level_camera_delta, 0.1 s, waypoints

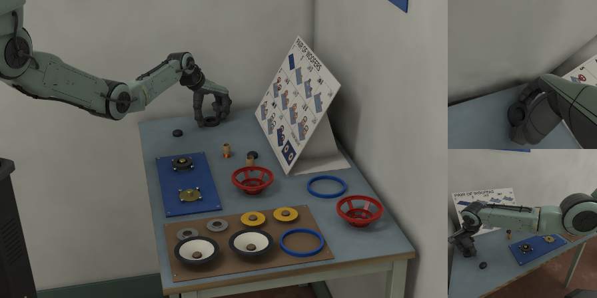R -87 983 2032, 0 100 -1, 74 0 67, 67, tips 19 13 149, 31 99 150, 9 99 150, -13 48 80. Base. Camera 999, -2 48 88, 100 5 0

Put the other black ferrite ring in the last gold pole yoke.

R500500500500500500489t500506500i500495500m500495500r500500500 B500500500
